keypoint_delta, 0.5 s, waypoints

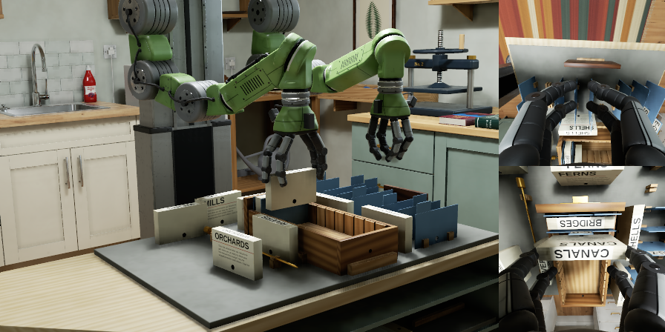R 94 286 1385, 0 100 0, 82 0 57, 120, tips 18 -69 146, 18 68 146, -18 50 150, -18 -50 150. L 330 280 1570, -1 100 0, 58 0 -81, 15, tips 18 16 146, 18 -15 146, -18 -16 147, -18 15 147. Base. Camera 446, -1 19 98, 100 3 0

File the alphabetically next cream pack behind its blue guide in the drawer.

R495504504513501510488499492t500513503i500481503m500500500r500500500 L500500500t500500500i500500500m500500500r500500500 B500500500
